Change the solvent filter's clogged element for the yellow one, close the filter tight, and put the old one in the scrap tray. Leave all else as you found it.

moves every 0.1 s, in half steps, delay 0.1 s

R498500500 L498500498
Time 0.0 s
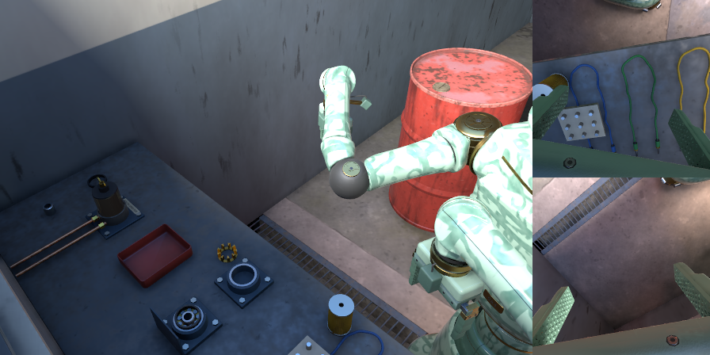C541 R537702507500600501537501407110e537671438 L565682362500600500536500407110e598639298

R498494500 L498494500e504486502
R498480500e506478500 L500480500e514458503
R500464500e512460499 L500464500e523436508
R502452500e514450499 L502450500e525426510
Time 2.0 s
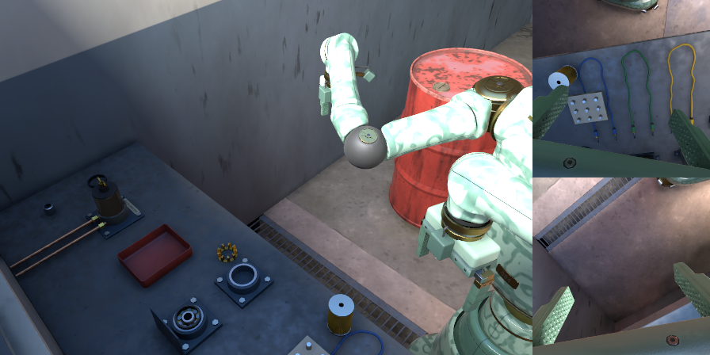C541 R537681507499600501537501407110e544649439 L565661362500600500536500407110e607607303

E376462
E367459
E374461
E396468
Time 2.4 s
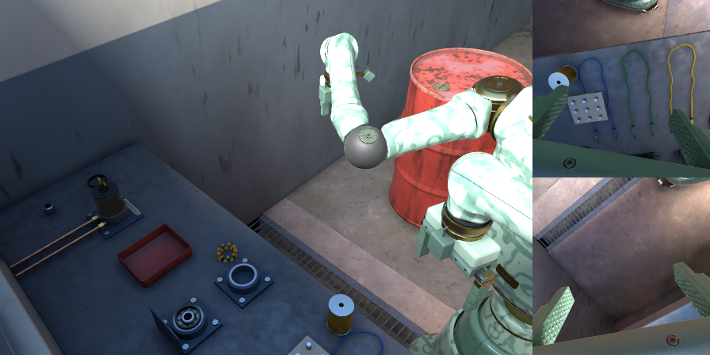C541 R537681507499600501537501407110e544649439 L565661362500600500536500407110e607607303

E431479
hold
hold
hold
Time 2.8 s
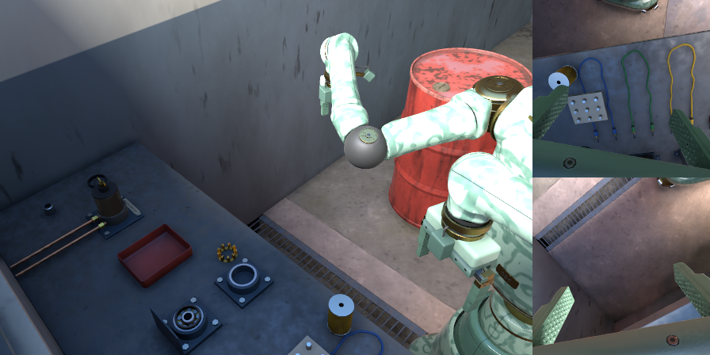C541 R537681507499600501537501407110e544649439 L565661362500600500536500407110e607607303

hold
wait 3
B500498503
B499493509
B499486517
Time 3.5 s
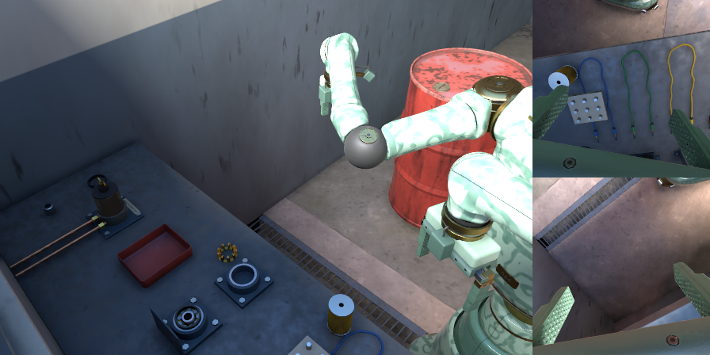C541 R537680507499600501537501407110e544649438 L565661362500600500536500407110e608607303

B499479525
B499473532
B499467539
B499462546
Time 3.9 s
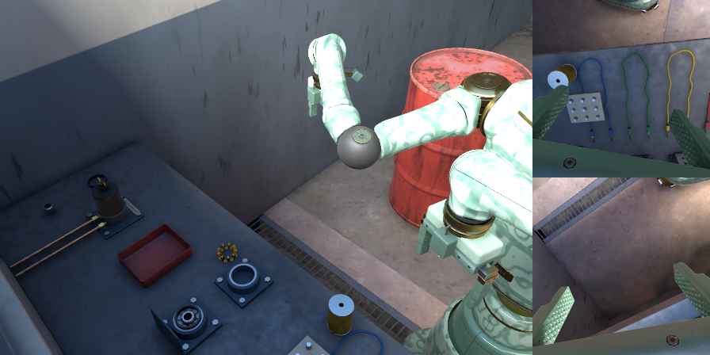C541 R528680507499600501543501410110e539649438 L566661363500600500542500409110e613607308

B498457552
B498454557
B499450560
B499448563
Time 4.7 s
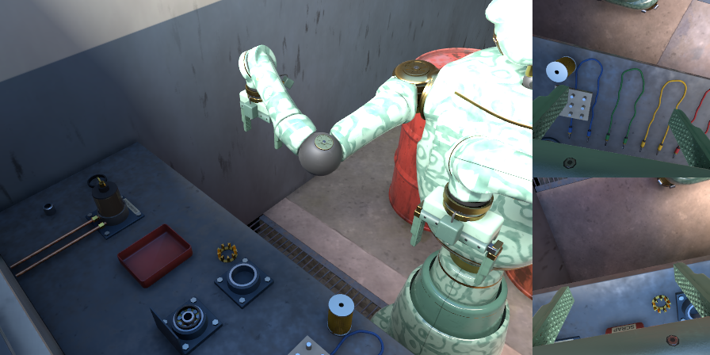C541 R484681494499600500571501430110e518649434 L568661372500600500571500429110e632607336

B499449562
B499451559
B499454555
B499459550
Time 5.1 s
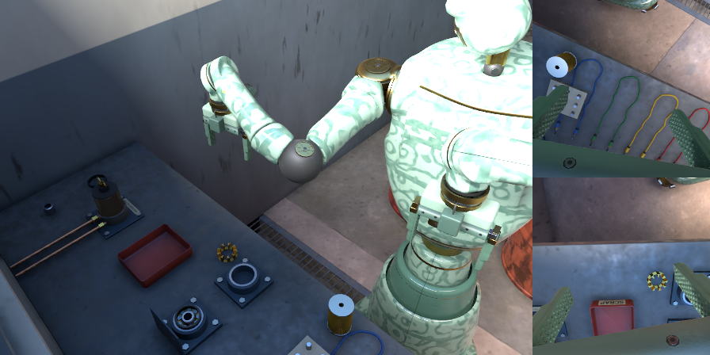C541 R463681481499600500583501444110e508649429 L569661377500600500583500444110e638607353

B499464544
B498469537
B498475530
B499482522
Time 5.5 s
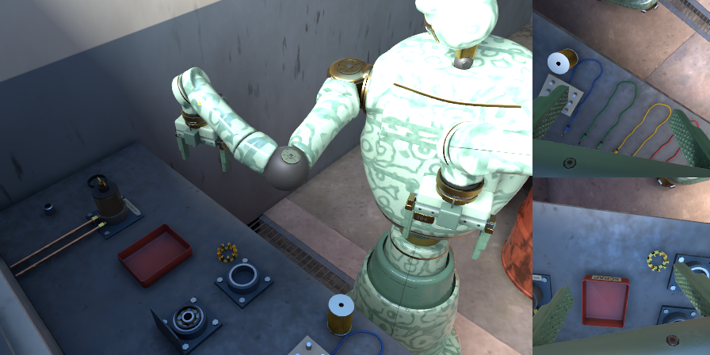C541 R449681469499600500590501456110e501649424 L568661381500600500589500455110e640607367

B499489514
L500502494502500500500 B500495507
B498497505
B494495508
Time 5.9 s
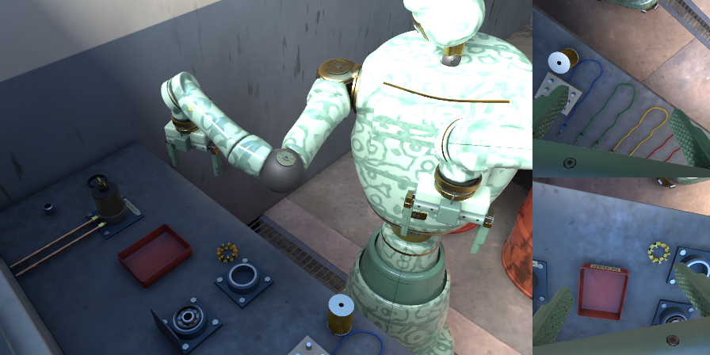C541 R445681465499600500592501460110e499649422 L568661383500600500592500460110e640607371

B489491516
B485487523
B481483530
L500500498 B477479537
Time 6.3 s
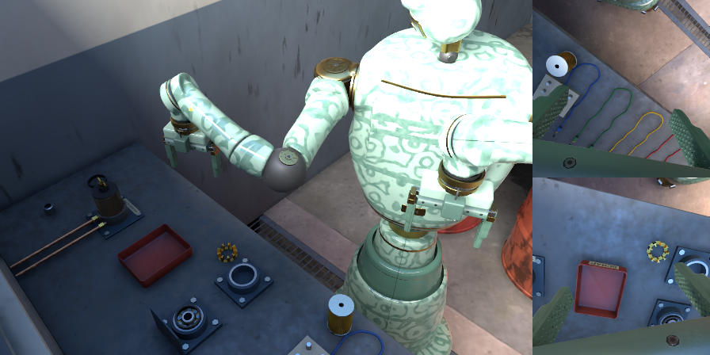C541 R445680464499600500593501464110e500649423 L571661387500600500593500464110e643608378

B473476543
B469473547
R502498504500500500500 B467471551
R499500504 B465468556
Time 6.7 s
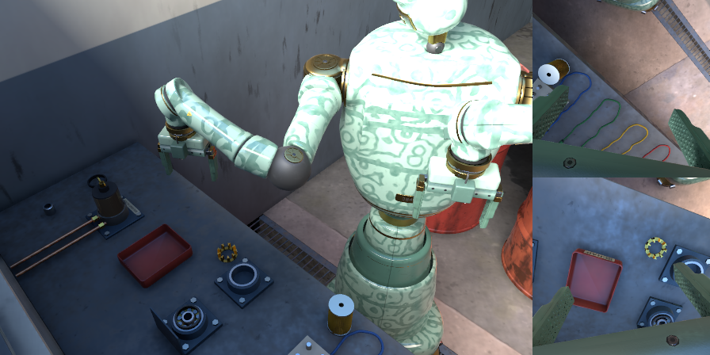C541 R443681459499600500597501476110e503649425 L578661398500600501597501475110e650608399

B464467558
B463465560
B463465561
B462465562
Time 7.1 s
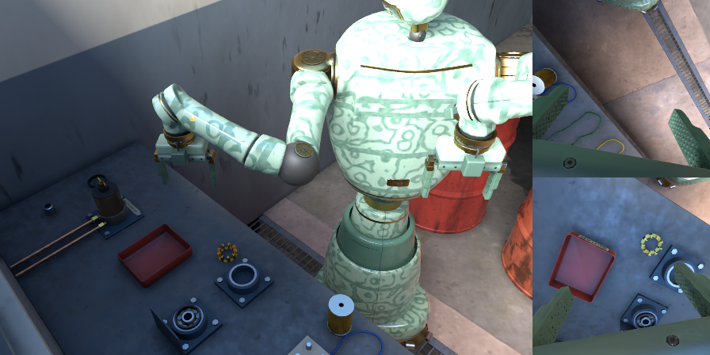C541 R443680451499600500600501493110e505649430 L587662414499600501600501493110e655607429

B461463562
B461463560
B464467558
B466470555
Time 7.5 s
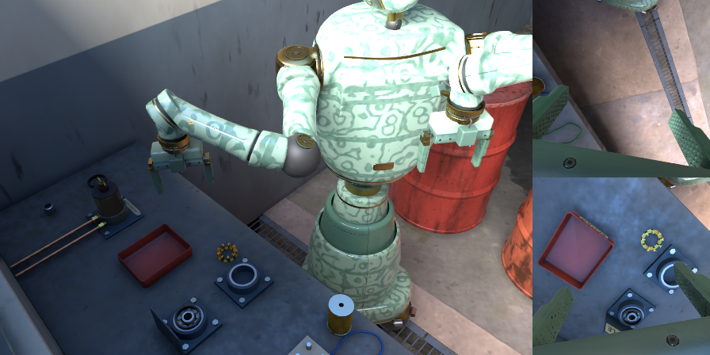C541 R440681446499600499599501512110e505649435 L588660436500600500599500511110e653606461

B468473552
B471476546
B474479540
B477483533
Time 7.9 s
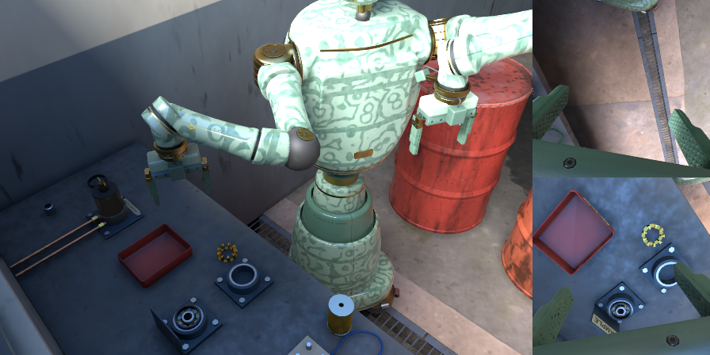C541 R440681441500600499596501527110e509649439 L588660454500600500597500526110e651607488

B482486526
B487487521
B492491514
B495496507
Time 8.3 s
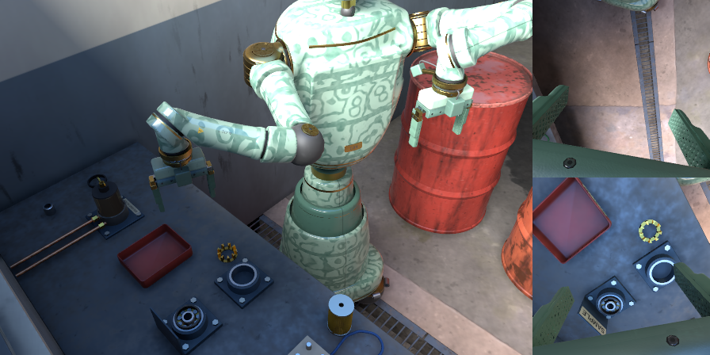C541 R443681436499600500594501535110e512651442 L589661461499600500594501534110e648608502

hold
hold
hold
hold
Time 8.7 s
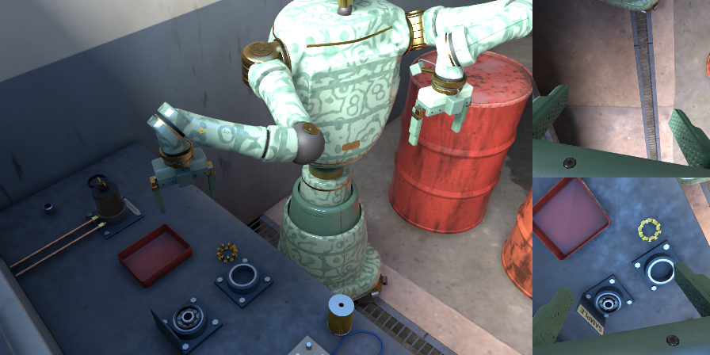C541 R444681435499600500593501536110e512651443 L589661462499600500593501536110e647609504

hold
hold
R489502503501500499460
R471502517501500499460 L499496499
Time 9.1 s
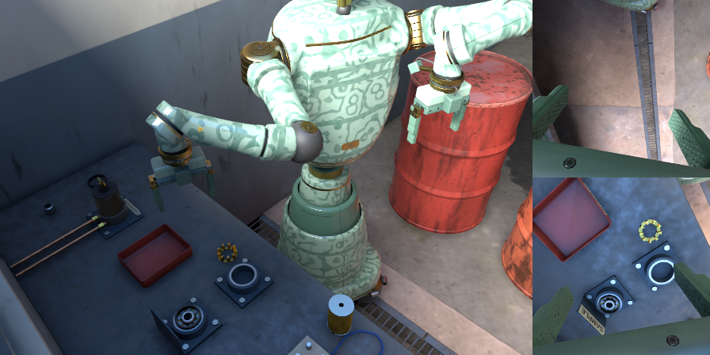C541 R443681436499600500593501536110e512651443 L588661463499600500593501535110e647608504

R447504530500500500460
R431506539500500500488
R420508548
R413508553
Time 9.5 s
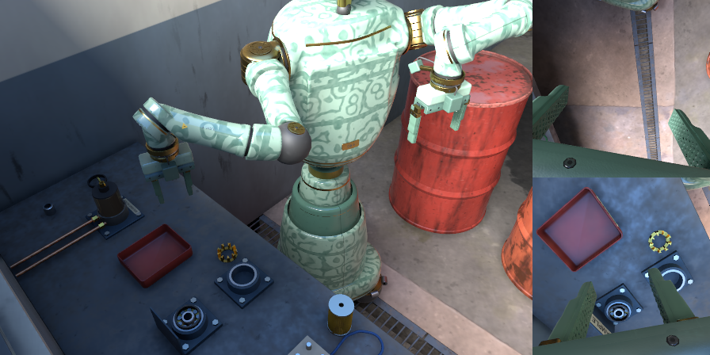C541 R433682442500600500593500536058e503650441 L589661463499600500593501536110e647608505

R411508554
R411508554
R413508553
R410508553
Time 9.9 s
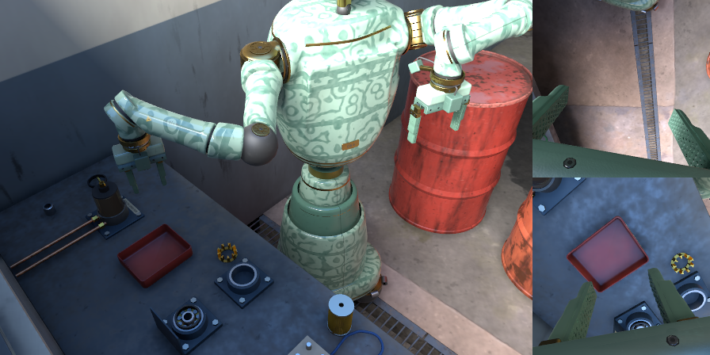C541 R415684455501600500593499536058e485648439 L589661463499600500593501536110e647608505

R410508553
R411506554
R411508554500498503500
R411508554
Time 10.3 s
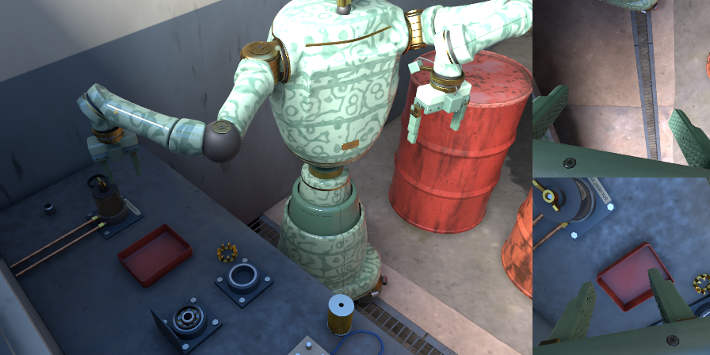C541 R396686467501600500593499536058e465647443 L589661463499600500593501536110e647608505

R414506551
R421506547
R439504533
R461502518
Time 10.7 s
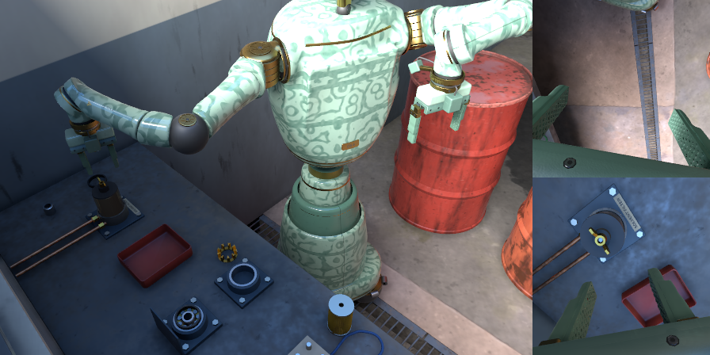C541 R378687479501600500593499537058e447647452 L589661463499600500593501535110e647608505

R483500506
R494500500
hold
hold
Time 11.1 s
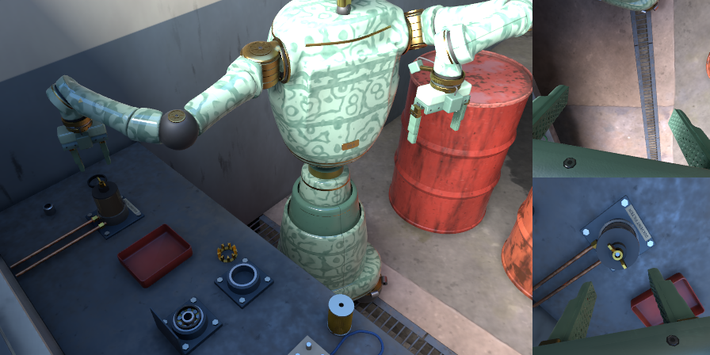C541 R374688482500600500593500537058e442647455 L589661463499600500593501536110e647608505

hold
hold
R498498493
R497498492
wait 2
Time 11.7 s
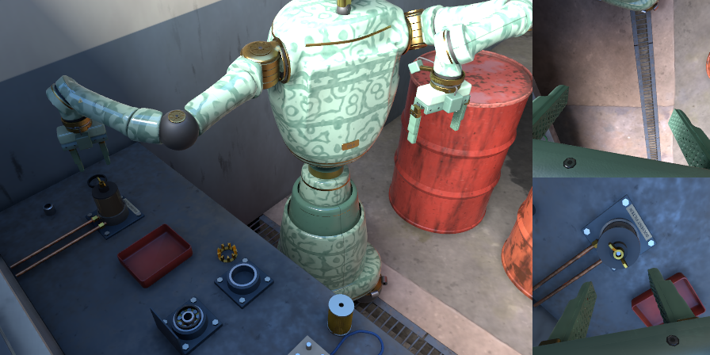C541 R373688481500600500593500537058e442647455 L589661463499600500593501536110e647608505

hold
R501514499
R507532498
R511548500
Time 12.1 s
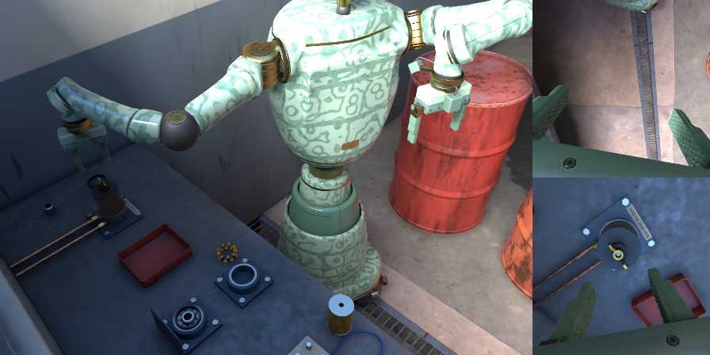C541 R374690482500600500593500537058e442647455 L589661463499600500593501535110e647608505

R513556501
R510554501
R507544498
R503536497
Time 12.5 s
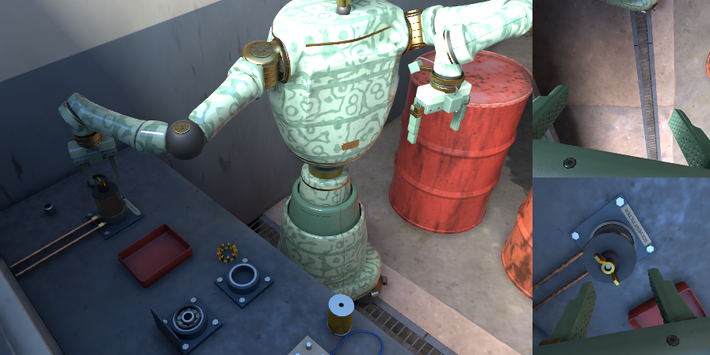C541 R376701482500600500593500537058e445653454 L589661463499600500593501536110e647608504

R501528496
R508516491
R521506487
R528500491
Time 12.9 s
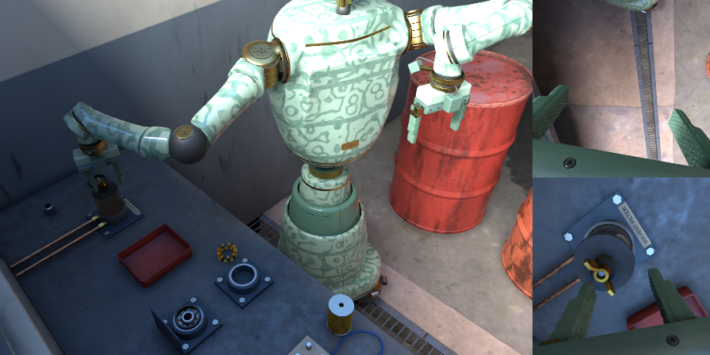C541 R378706481500600500593500537058e447656453 L588661463499600500593501536110e647608504

R528498496
R524498506
R520500513
R516500521
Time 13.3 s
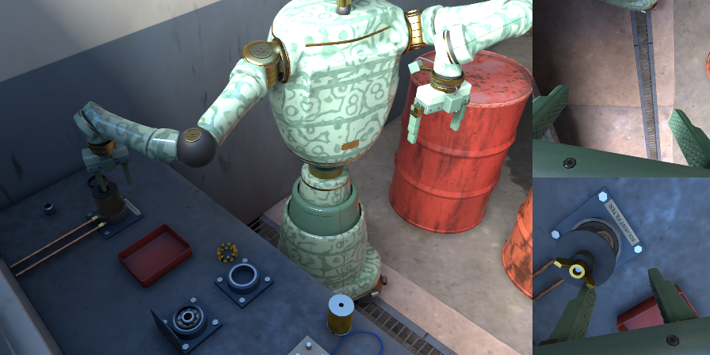C541 R384706482499600500593501537058e452656450 L588661463500600500593500536110e647608505

R509500522
R503500514
hold
hold
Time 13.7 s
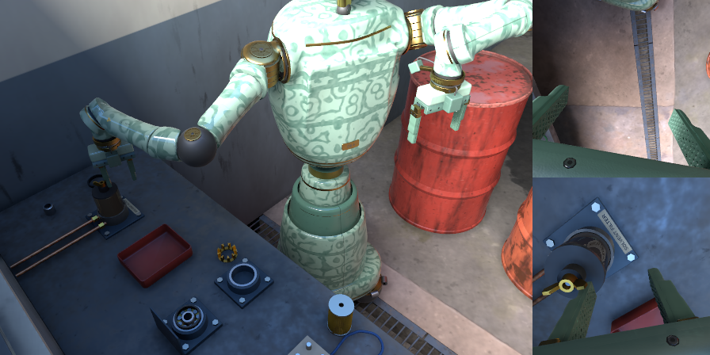C541 R386706486500600500593500537058e452656450 L589661463499600500593501536110e647608505

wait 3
R499498499
hold
hold
R495500512
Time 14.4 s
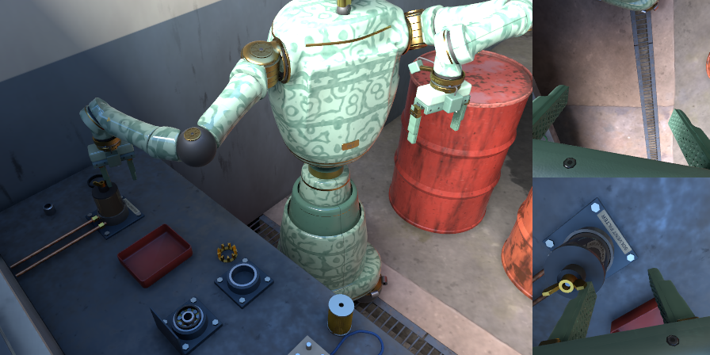C541 R386706486500600500593500537058e452656450 L589661463499600500593501536110e647608505

R491500524
R480498533501498499500
R467498535
R454500520500498500500
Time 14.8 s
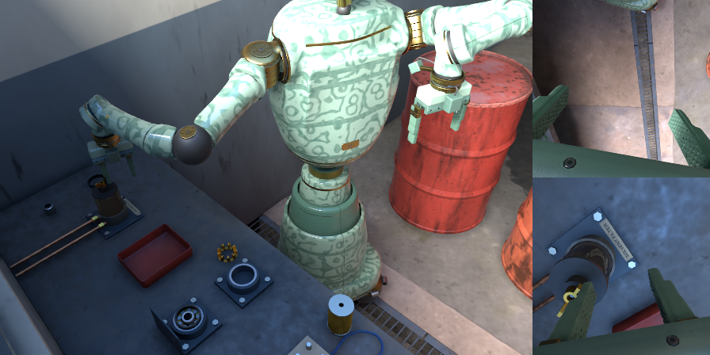C541 R384706490500600500592500538058e448655452 L589661463499600500593501536110e647608505

R449500496
R461500469500496500500
R479500453e485506513
R501500446501498501500
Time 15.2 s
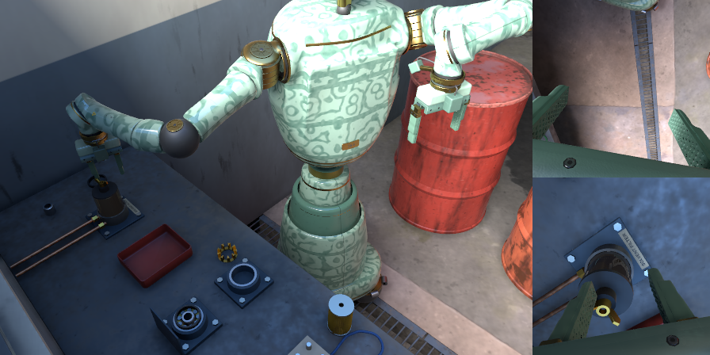C541 R375706491501600500592499540058e441654457 L589661464499600500593501535110e647608504

R519498450501498501500
R540498466499496501500
R549500486
R543500515500498500500 L498498496
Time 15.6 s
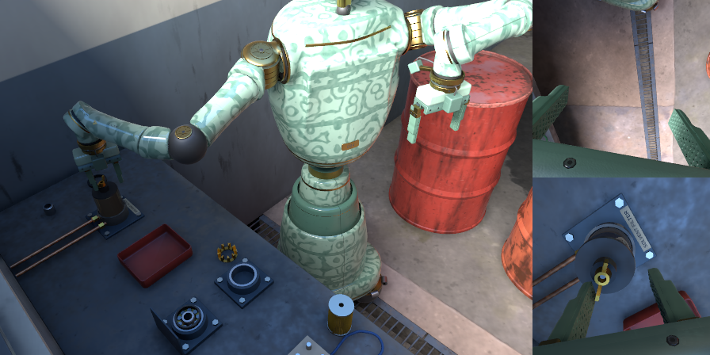C541 R378706482500600500591500542058e447656453 L588661463500600500593500535110e647608504

R530500539501496499500
R506500549
R485498546500498497500
R466498537501498499500
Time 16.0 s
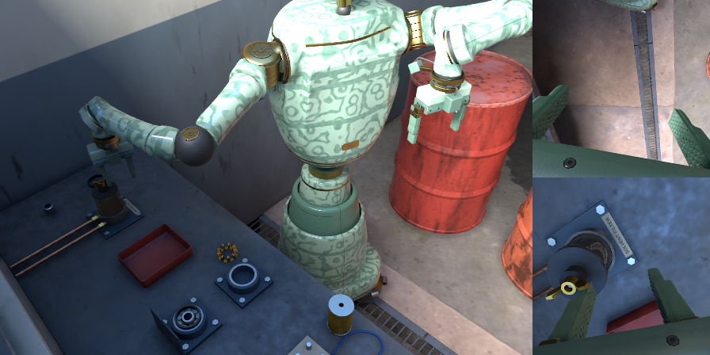C541 R385706489499600500590501544058e450655451 L589661463499600500593501536110e647608504

R453500521
R450500492500498500500
R458498466500496500500
R479498453
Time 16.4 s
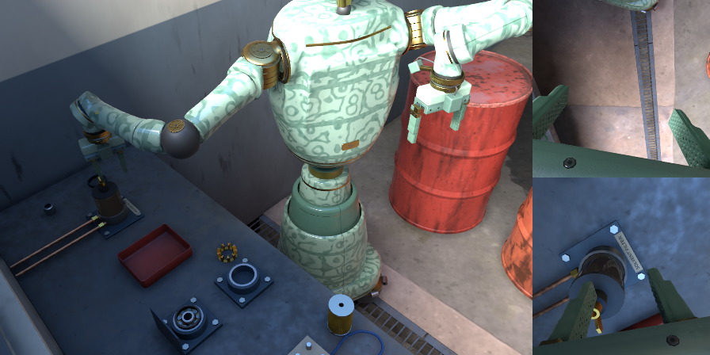C541 R376706493501600500589499545057e442654456 L589661464499600500593501535110e647608504

R502500448
R525500452499498501500
R540500463500496500500
R548500490500496500500
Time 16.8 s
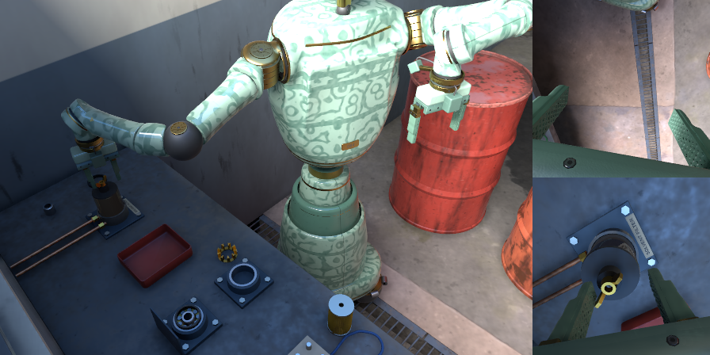C541 R376706484500600500588500547058e445655454 L588661463499600500594501535110e647608504

R544500517500496500500
R527500539
R506498549501498499500
R483498547501498499500
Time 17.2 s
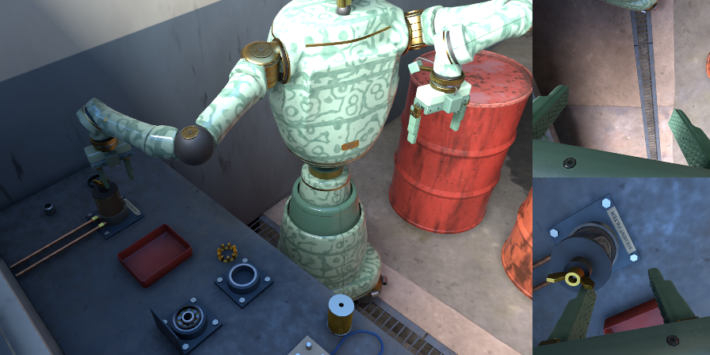C541 R384706486500600500587501549059e450654450 L589661463499600500593500536110e647608504

R466498537501498499500
R452498516500498500500
R447498492500498500500
R461500469500496500500
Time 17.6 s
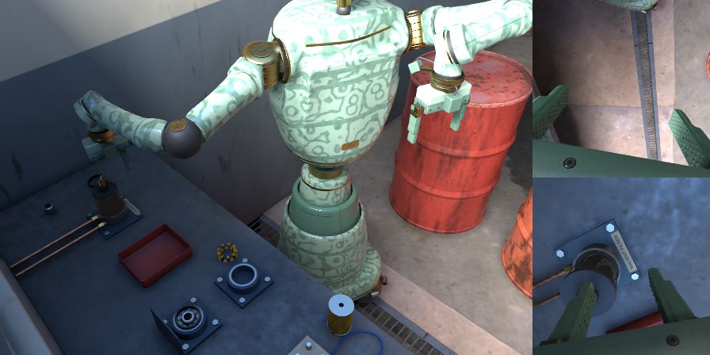C541 R378706494500600500586500551058e443653455 L589661464499600500593501535110e647608504

R480500451
R504500446501498501500
R525500452501498501500
R543500469500496500500e523504484
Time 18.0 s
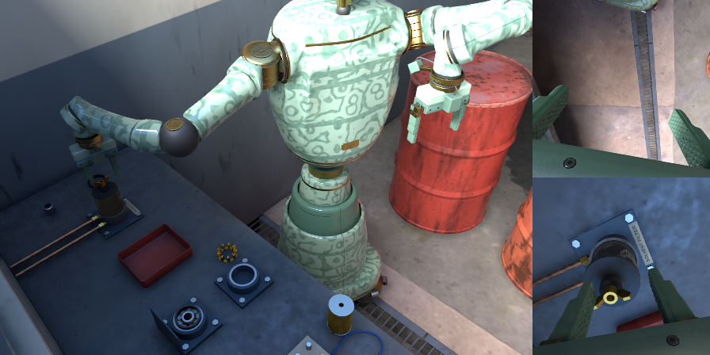C541 R374706487500600501585499553058e442653456 L588661464499600500594501535110e647608504

R549500488
R540500518500498500500
R525500540500498500500
R503498549501496499500
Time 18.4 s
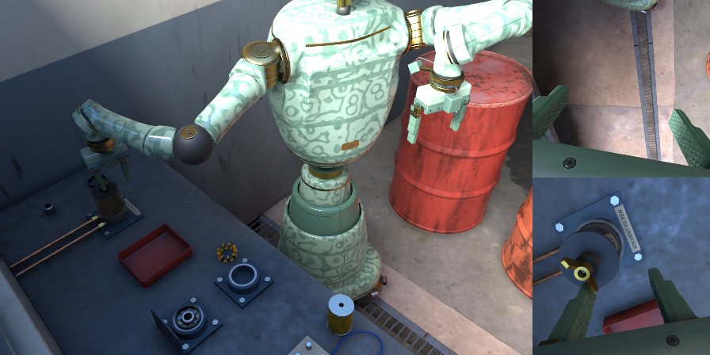C541 R383706485500600500584500554059e450655451 L588661463500600500593500536110e647608504

R482498546
R463498534501498499500
R451498517500498500500
R452500490500498500500
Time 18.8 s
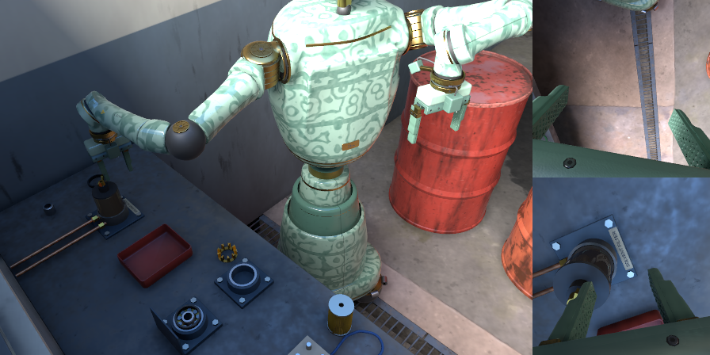C541 R380706494500600500582500557058e444653454 L589661463499600500593501536110e647608504

R459500465
R473500447
R484500441
R494500459
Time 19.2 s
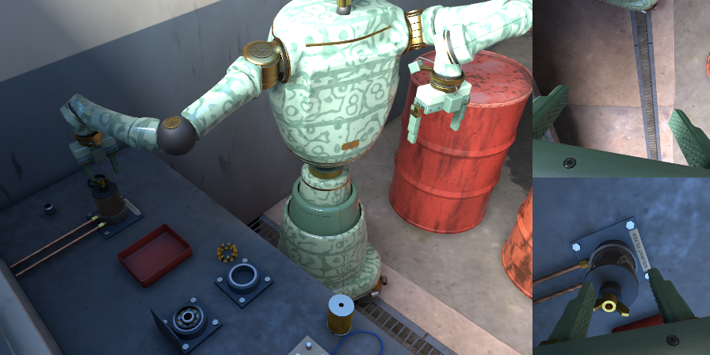C541 R372706489501600500582499557058e440653457 L589661463499600500593501535110e647608504

R498500482
hold
R499500499500498500500
hold
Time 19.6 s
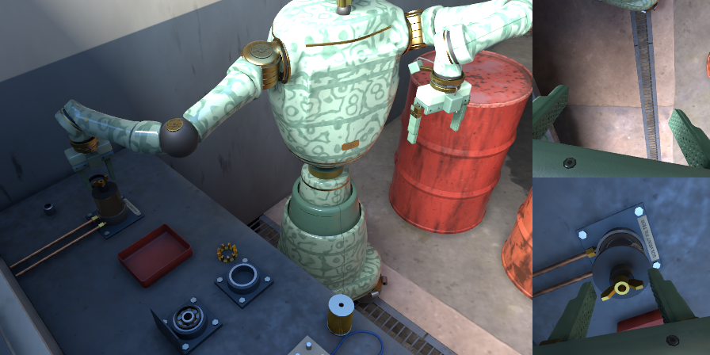C541 R372706484500600500582500557058e441653457 L589661463499600500593501536110e647608504

hold
hold
hold
R500498497500494500500
R500498497500488500500
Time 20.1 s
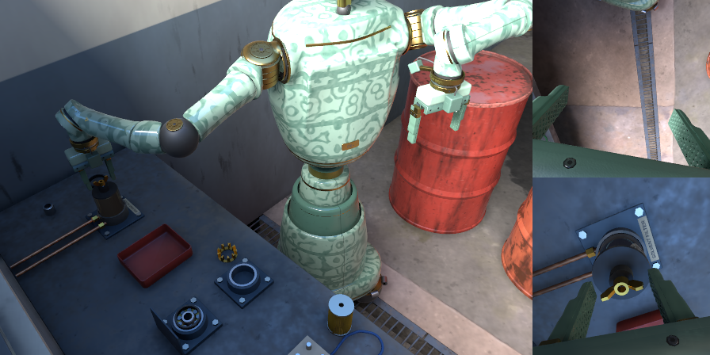C541 R372706484500600500581500558058e441653457 L588661463499600500593501536110e647608504

R500498494500486500500
R500498494500486500500
R500498497500490500500
R499500499
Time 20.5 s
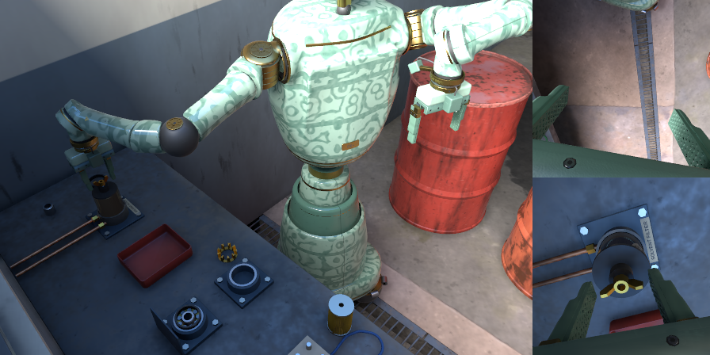C541 R372705484500600500576500565058e441653456 L588661463499600500593501536110e647608504

hold
R498500496500500500460
R500500497500500500460
R500500497500500500460
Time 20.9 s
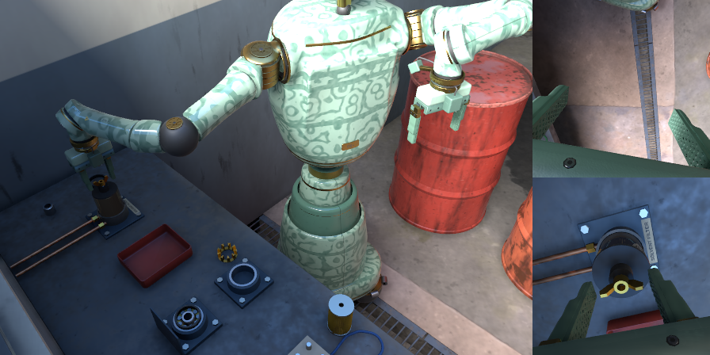C541 R372705484500600500574500567046e441652456 L588661463499600500593501536110e647608504

R499500499500500500490
R499500499500496500490
R499500499500478500490
R500500497501456501500
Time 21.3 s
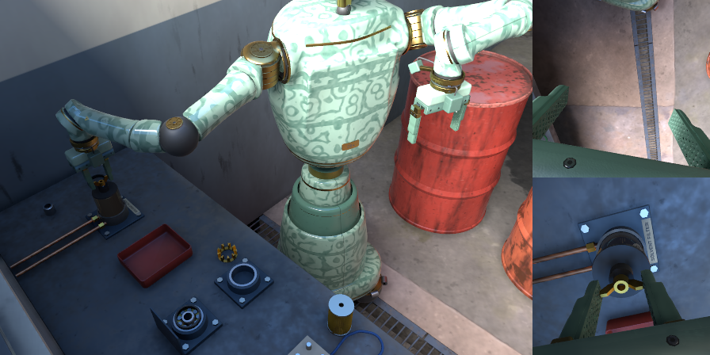C541 R372705484500600499572500569044e441652456 L589661463499600500593501536110e647608504

R500500497501428501500
R500500497500404500500
R500500497500392500500
R500500497500390500500
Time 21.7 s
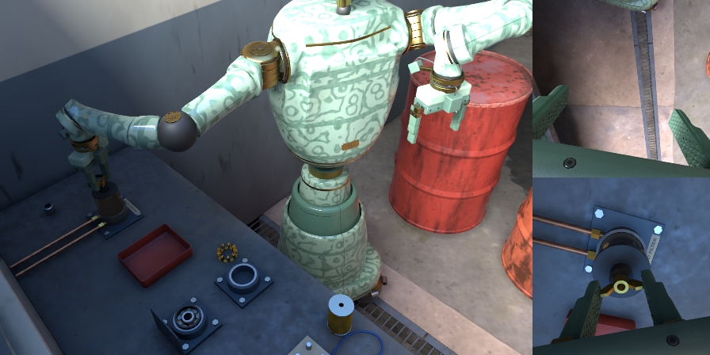C541 R372705484500600500522500597044e441648455 L589661463499600500593501536110e647608504

R500500497500392500500e478474515
R500500497500390500500
R500500497500390500500
R500500497500394500500
